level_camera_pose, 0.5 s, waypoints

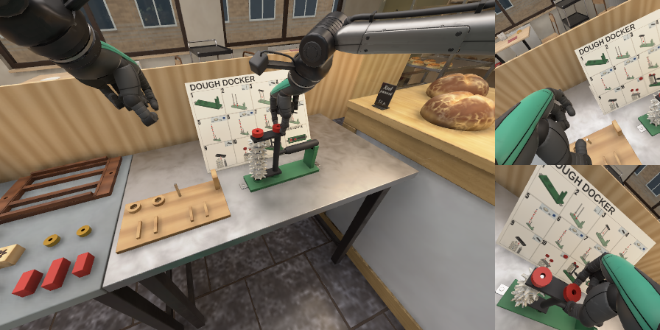R 75 228 433, -1 100 0, -26 0 97, 13, tips 14 28 124, 17 67 125, 7 44 69, -10 42 62, -21 41 57. L -177 137 317, 25 97 9, 35 0 -94, 25, tips 16 -19 106, 16 -75 108, 7 -44 74, -10 -40 66, -21 -40 59. Base. Head 10 24. Camera 418, -3 64 77, 100 5 0
R519557358499600500474500597013t500500500i500500500m500500500r500500500l500500500 L456534329525597509535500406025t500500500i500500500m500500500r500500500l500500500 B500500500 E500500

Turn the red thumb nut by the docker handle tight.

R519557358499600500475500597020t495496500i506505500 L456534329524597509534500406025l499500499 E499500
